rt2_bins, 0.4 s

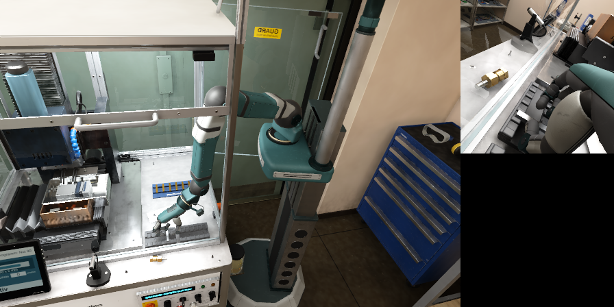R 506 313 983, 6 31 -95, 96 25 14, 10, tips 18 29 107, 18 65 108, 6 43 74. Base. Camera 323 1013 1958, -4 -79 -62, -100 0 7

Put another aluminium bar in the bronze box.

0 128 128 119 128 130 128 250 128 132 128 128 122 128 128 128 128 128 128 128
